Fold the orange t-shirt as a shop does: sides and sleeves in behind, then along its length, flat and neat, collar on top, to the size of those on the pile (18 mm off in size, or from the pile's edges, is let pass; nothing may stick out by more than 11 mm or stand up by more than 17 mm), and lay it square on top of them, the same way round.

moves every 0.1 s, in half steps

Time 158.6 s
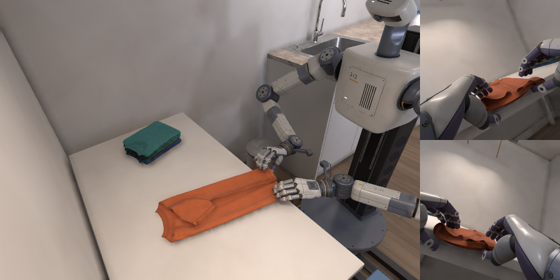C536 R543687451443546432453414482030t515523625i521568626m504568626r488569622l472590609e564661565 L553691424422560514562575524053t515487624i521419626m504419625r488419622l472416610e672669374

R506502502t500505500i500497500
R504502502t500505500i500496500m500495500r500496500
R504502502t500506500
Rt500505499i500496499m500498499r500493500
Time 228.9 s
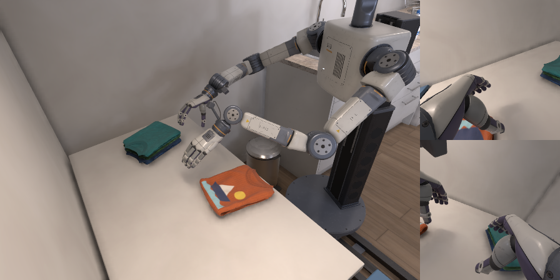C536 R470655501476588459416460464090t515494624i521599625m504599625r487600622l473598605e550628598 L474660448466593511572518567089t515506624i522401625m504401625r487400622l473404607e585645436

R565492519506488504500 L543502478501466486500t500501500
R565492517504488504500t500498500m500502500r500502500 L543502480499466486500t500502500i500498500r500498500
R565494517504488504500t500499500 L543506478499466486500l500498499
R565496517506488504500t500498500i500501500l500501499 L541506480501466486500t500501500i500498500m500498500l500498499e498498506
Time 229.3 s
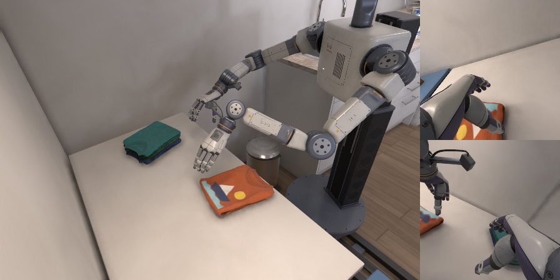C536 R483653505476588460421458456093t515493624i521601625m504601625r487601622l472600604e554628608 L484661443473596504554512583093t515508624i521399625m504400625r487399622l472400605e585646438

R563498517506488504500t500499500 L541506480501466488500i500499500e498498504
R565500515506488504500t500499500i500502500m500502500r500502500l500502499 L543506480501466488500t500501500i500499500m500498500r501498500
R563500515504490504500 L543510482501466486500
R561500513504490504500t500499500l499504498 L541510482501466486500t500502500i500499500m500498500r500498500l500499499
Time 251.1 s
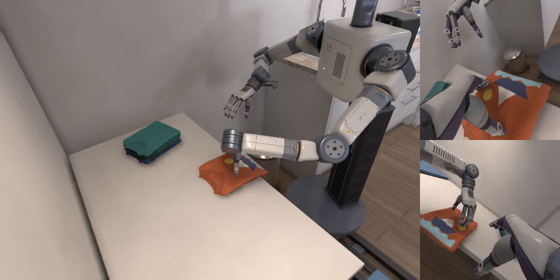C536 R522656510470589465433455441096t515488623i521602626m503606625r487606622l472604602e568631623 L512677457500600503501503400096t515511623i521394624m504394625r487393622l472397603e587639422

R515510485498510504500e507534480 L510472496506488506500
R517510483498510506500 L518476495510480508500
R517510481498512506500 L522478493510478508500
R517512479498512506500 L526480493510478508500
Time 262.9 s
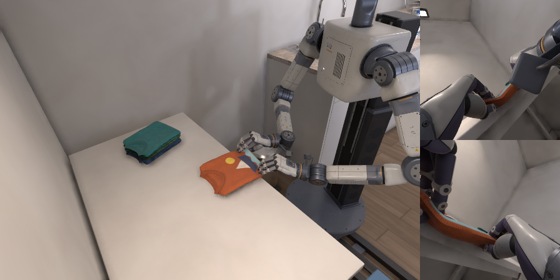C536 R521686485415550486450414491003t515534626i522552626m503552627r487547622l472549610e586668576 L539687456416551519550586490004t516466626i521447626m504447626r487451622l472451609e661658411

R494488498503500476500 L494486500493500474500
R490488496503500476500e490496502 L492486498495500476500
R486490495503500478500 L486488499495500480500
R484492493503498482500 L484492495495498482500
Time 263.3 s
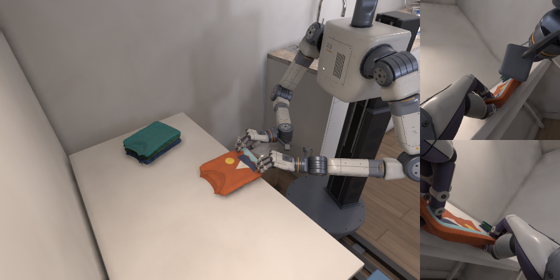C536 R519685485424564487437423489003t515534626i522552626m503552627r487547622l472549610e585667576 L537685456425564517562577486004t516466626i521447626m504447626r487452622l472451609e667663422

R479496489503498486500 L482496493497498486500e501546610
R473496489502498490500 L480500491497498488500
R471500489502498492500 L475502489498498492500
R469502489502496494500 L473504489500496494500
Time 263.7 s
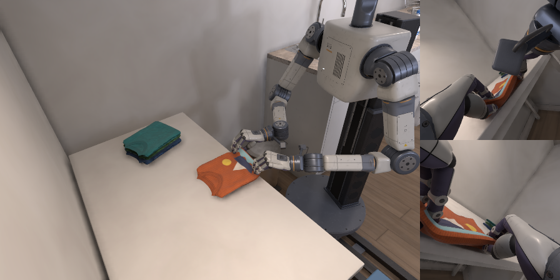C536 R514684482429570487432428487003t515534626i522552626m503552627r487547622l472549610e582666574 L533685454430570515568572486004t516466626i521447626m504447626r487452622l472451609e665671440

R467502489 L471504489500496496500
R469502489500498498500 L472502491500496496500
R469502489500498498500 L472502491
R468502491500496498500 L472502493500496500500
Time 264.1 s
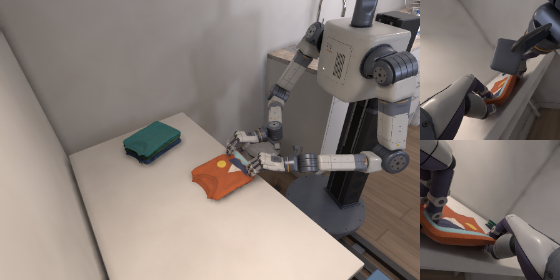C536 R508685480431571486431429485003t515534626i522552626m503552627r487547622l472549610e579665572 L527685452431571513570570488004t516466626i521447626m504447626r487452622l472451609e659673444

R468502493 L472502493
R470502493500496500500e480488495 L472502495500496500500
R470500493500496500500e478486495 L472502497e474504503
R470502495 L472502497e474502499
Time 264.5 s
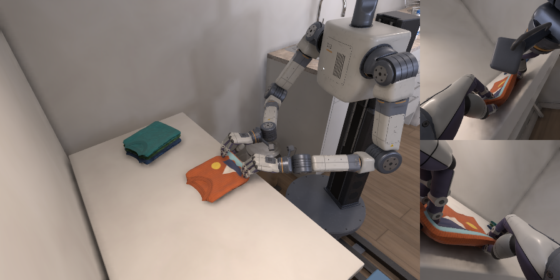C536 R501685478431571484431429483003t515534626i522552626m503552627r487547622l472549610e575662571 L522685451431571512570570490004t516466626i521447626m504447626r487452622l472451609e654674445

R468500497500498500500 L472500497498498500500e474502497
R468500497500496500500 L472500497498496500500e474502501
R466500498500496500500 L472500499500496500500e474500499
R466500498500496500500 L470502499500496500500e472500503
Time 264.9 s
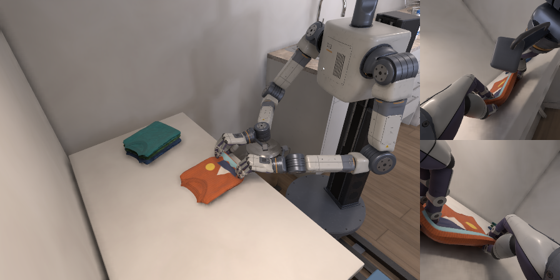C536 R495685478432571482432429482003t515534626i522552626m503552627r487547622l472549610e572660570 L516685450430571510570570491004t516466626i521447626m504447626r487452622l472451609e648674445

R466500498500496500500 L468502499500496500500e468502511
R464498498 L466500502500496500500e467504518
R460500500500496500500 L464498502500496500500
R458500498500496500500 L464500500500496500500
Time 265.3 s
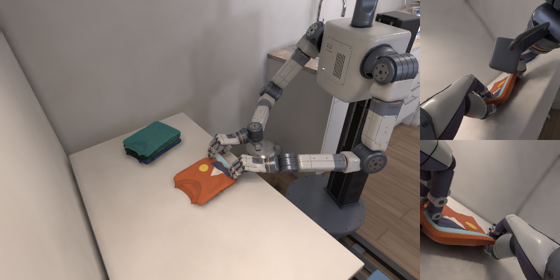C536 R487685477432571481432429480003t515534626i522552626m503552627r487547622l472549610e569658568 L509685450430571508570571493004t516466626i521447626m504447626r487452622l472451609e641675448

R458500498500496500500 L462500500500496500500
R458500498498496500500 L462502502500496500500
R456498498498496500500 L460500502500494500500
R458500500500496500500 L462500502
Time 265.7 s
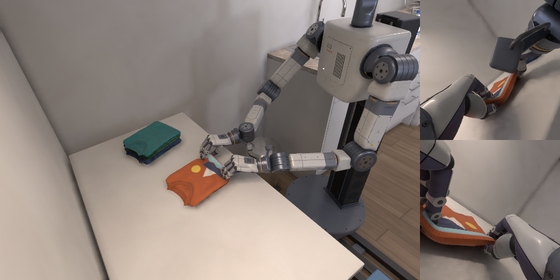C536 R478685476433571478433429479003t515534626i522552626m503552627r487547622l472549610e565655566 L501685451430571506571571495004t516466626i521447626m504447626r487452622l472451609e634674451

R460500500500496500500 L464500502500496500500
R462502500500496500500 L466500500500496500500
R464498498500496500500 L468502501500496500500
R468498497500496500500 L470502501
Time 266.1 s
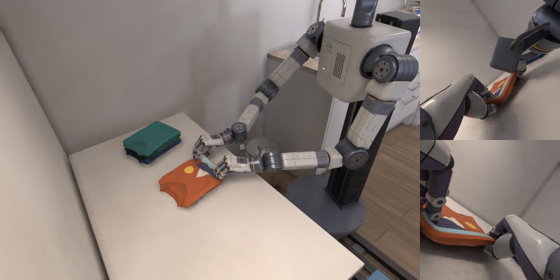C536 R471685476433571477433429477003t515534626i522552626m503552627r487547622l472549610e562652563 L494686451429571504571571497004t516466626i521447626m504447626r487452622l472451609e627673454

R474500499e484482491 L476500501498498500500
R478500499500498500500e486484493 L480500501500496500500
R484500501 L486500501
R490500500 L492500500
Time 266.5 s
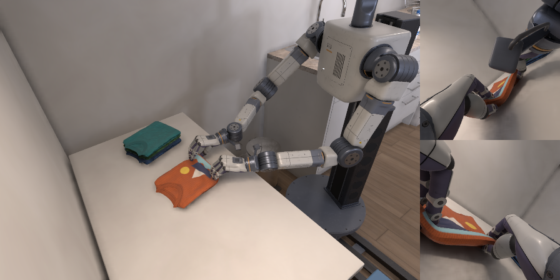C536 R466685476433571476434429476003t515534626i522552626m503552627r487547622l472549610e560649561 L490685451429571503571571498004t516466626i521447626m504447626r487452622l472451609e622672456

L496502498
hold
L500500500
hold
hold
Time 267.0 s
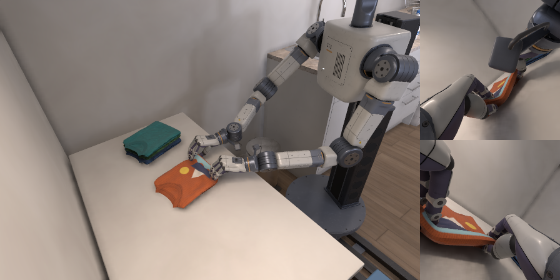C536 R466685476433571476434429476003t515534626i522552626m503552627r487547622l472549610e560649561 L490685451429571503571571498004t516466626i521447626m504447626r487452622l472451609e622672456

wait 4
Le498506508
Re496512506 Le497514514
R498498500e494518510 L500498500e497520514
Re493522512 Le495526514
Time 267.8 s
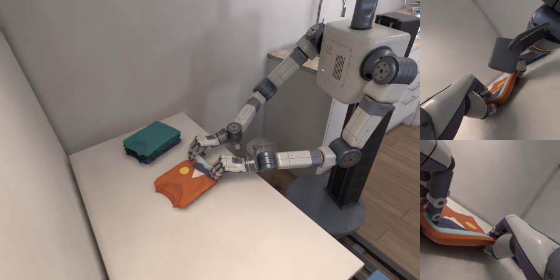C536 R466685476433571476434429476003t515534626i522552626m503552627r487547622l472549610e559651562 L490685451429571503571571498004t516466626i521447626m504447626r487452622l472451609e621675457

Re493524512 Le493530516
R500498500e491528514 Le491534518
Re491530514 Le491536518
Re489532515 Le489538517
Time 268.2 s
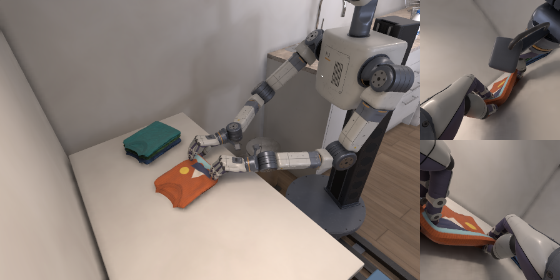C536 R466685476433571476434429476003t515534626i522552626m503552627r487547622l472549610e557657564 L490685451429571503571571498004t516466626i521447626m504447626r487452622l472451609e620682461

Re489532513 Le487538517
Re489530513 Le487538515
Re488530511 Le487538513
Re488528511 Le486538511
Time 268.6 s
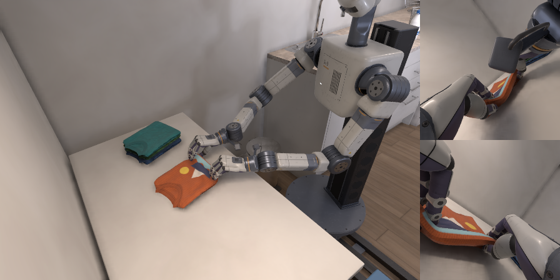C536 R466685476433571476434429476003t515534626i522552626m503552627r487547622l472549610e555663567 L490685451429571503571571498004t516466626i521447626m504447626r487452622l472451609e618690464

Re490528508 Le486534511
R500500500e490522506 L500502500e486530509
Re492518506 Le488524507
R500502500e494516504 Le490520504
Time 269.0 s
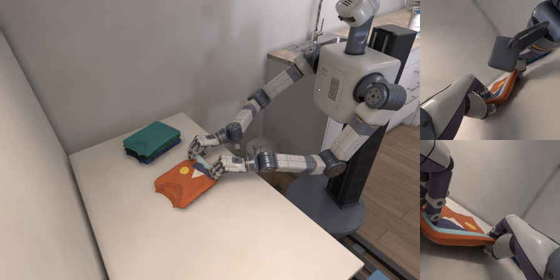C536 R466685476433571476434429476003t515534626i522552626m503552627r487547622l472549610e553668568 L490685451429571503571571498004t516466626i521447626m504447626r487452622l472451609e615696466

R498502500e496512502
hold
hold
hold
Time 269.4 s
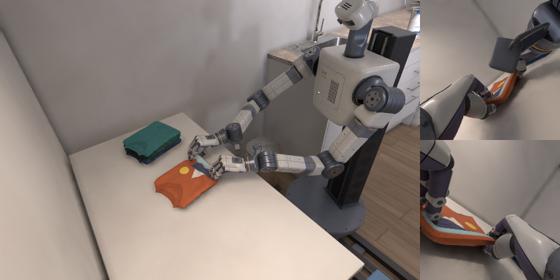C536 R466685476433571476434429476003t515534626i522552626m503552627r487547622l472549610e552669568 L490685451429571503571571498004t516466626i521447626m504447626r487452622l472451609e614698466

hold
hold
R498502506 L496502506 B500500502
R497500516500502500500 L493502512500502498500 B500500506
R495500520 L493500516500504500500 B500500508
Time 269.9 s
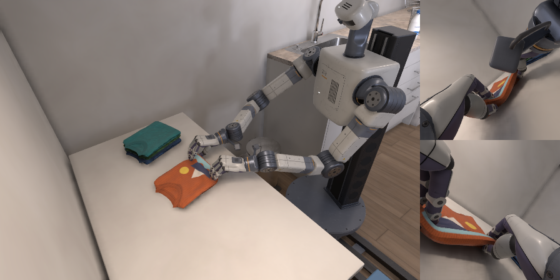C536 R466685476433571476434429476003t515534626i522552626m503552627r487547622l472549610e552670568 L490685451430571503571570498004t516466626i521447626m504447626r487452622l472451609e614698466

R497500514500502500500 L495500512 B500500507
hold
hold
R500502502
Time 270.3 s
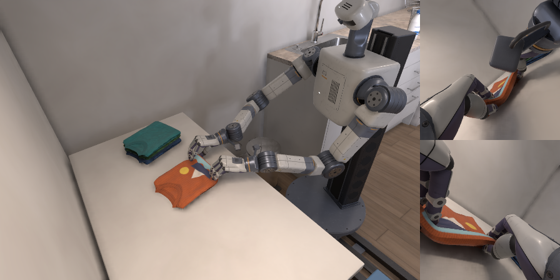C536 R466685476433570475434429475003t515534626i522552626m503552627r487547622l472549610e552670568 L490685451429571503571571498004t516466626i521447626m504447626r487452622l472451609e615697466

hold
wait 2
L500500500
Le506504466
Le513506427
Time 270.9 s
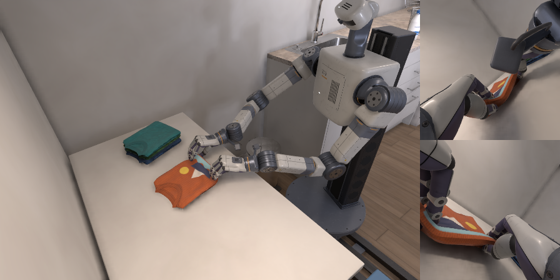C536 R466685476433570475434429475003t515534626i522552626m503552627r487547622l472549610e552670569 L490685451429571503571571498004t516466626i521447626m504447626r487452622l472451609e615698464

Le514502407
Le512496407
Le508490408
Le504484412
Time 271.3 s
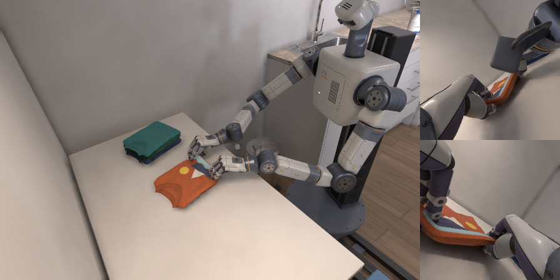C536 R466685476433571475434429475003t515534626i522552626m503552627r487547622l472549610e552670569 L490685451429571502571571498004t516466626i521447626m504447626r487452622l472451609e618697445

Le502478414
Le498472418
Le496468422
Le493464424
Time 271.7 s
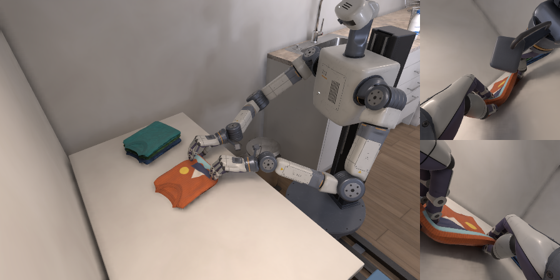C536 R466685476433570475434429475003t515534626i522552626m503552627r487547622l472549610e552670569 L490685451429571502571571498004t516466626i521447626m504447626r487452622l472451609e618692429

Le491460428
Le487456433
Le485450435
Le483446439
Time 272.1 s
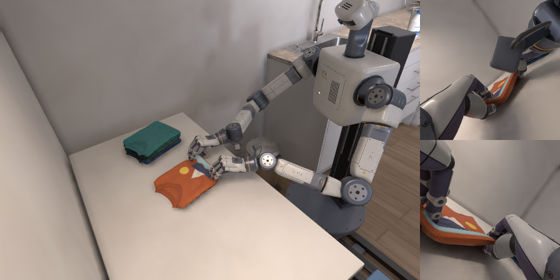C536 R466685476433570475434429475003t515534626i522552626m503552627r487547622l472549610e552670569 L490685451429571502570571498004t516466626i521447626m504447626r487452622l472451609e615683415

Le481442443
Le478440447
Le476438451
Le474434455
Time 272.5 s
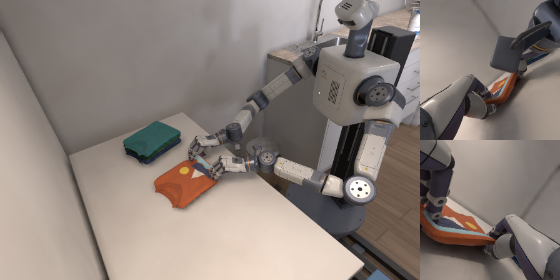C536 R466685476433571475434429475003t515534626i522552626m503552627r487547622l472549610e552670569 L490685451429570502570571498004t516466626i521447626m504447626r487452622l472451609e611672404

Le472430461
Le470430467
R500500500 Le473436475
hold
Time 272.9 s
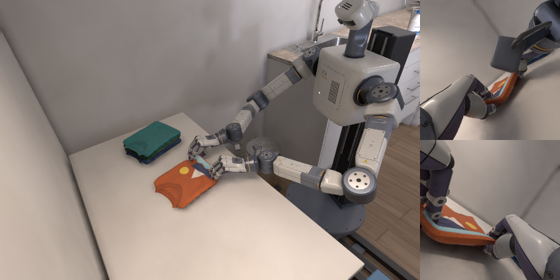C536 R466685476433570475434429475003t515534626i522552626m503552627r487547622l472549610e552670569 L490685451429570503570571498004t516466626i521447626m504447626r487452622l472451609e606658397

hold
hold
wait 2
R498500502
R498500506 L496500506 B500500502
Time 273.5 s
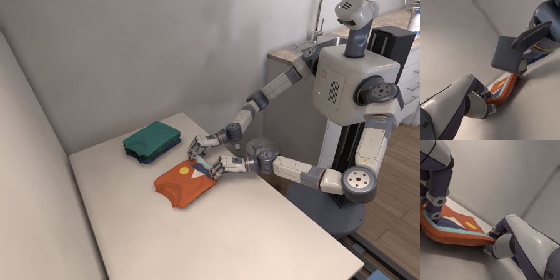C536 R466685476434571475434429475003t515534626i522552626m503552627r487547622l472549610e552670569 L490685451429571503571571498004t516466626i521447626m504447626r487452622l472451609e605657397

R497500516500502500500 L495500512500502500500 B500500505
R495500524500504500500 L491500520500504500500 B500500509
R491500532500506500500 L487500529500506500500 B500500513
R492500538500506500500 L486500537500506500500e477498515 B500500516
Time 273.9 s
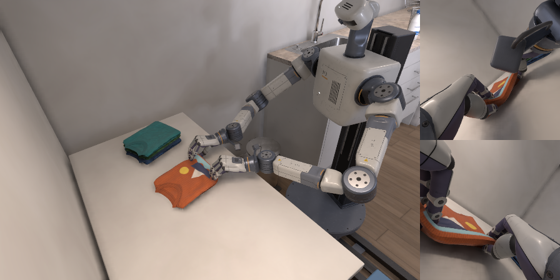C536 R466685476433570475434429476003t515534626i522552626m503552627r487547622l472549610e551670569 L490685451429571503571571498004t516466626i521447626m504447626r487452622l472451609e606657398

R490500547500508500500 L484500541500508500500 B500500518
R488500553500508500500 L482500545500508500500 B500500520
R489500557500508500500e502498538 L480502547500508500500 B500500521
R487502559500510500500e502498540 L478500551500510500500 B500500522
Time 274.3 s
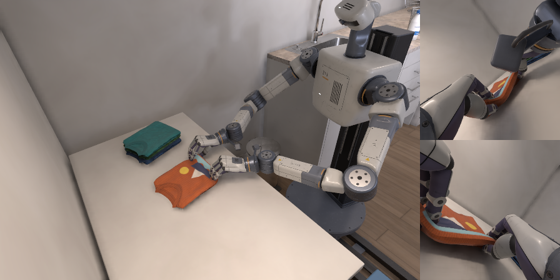C536 R466685476433570475434429475003t515534626i522552626m503552627r487547622l472549610e549671570 L490685451429571503571571499004t516466626i521447626m504447626r487452622l472451609e607658399

R487500559500510500500e502498538 L478500551500510500500 B500500523
R489500557500508500500 L480500549500508500500 B500500523
R489498555500508500500 L482502549500508500500 B500500521
R488500551500508500500 L482502545500508500500 B500500519
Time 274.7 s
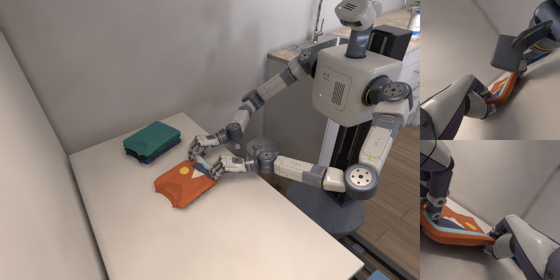C536 R466685476433570475434429475003t515534626i522552626m503552627r487547622l472549610e546671572 L490685451429570503570571498004t516466626i521447626m504447626r487452622l472451609e609659402

R490502545500508500500 L484500539500508500500e477496517 B500500518
R492500536500506500500 L487500531500506500500 B500500515
R493500530500504500500 L489500525500504500500 B500500512
R495500522500504500500 L493500518 B500500508
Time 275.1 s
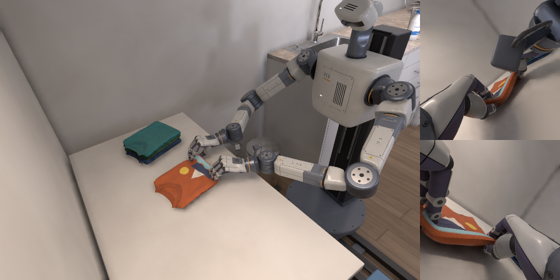C536 R466685475433570475434429475003t515534626i522552626m503552627r487547622l472549610e544671572 L490685450429570502570571499004t516466626i521447626m504447626r487452622l472451609e610658403

R497502512 L494500510500502500500 B500500505
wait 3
R500500500 L500500500
hold
R500498500
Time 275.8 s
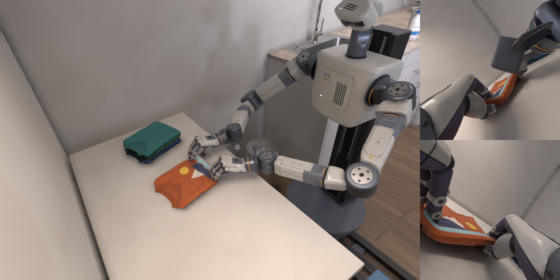C536 R466685475433570475434429476003t515534626i522552626m503552627r487547622l472549610e544671572 L490685450429570503570571499004t516466626i521447626m504447626r487452622l472451609e610659404

Re496506500 L500498500e498502496
Re494512502 Le496506492
Re492518502 Le496508490
Re490520502 Le496510490
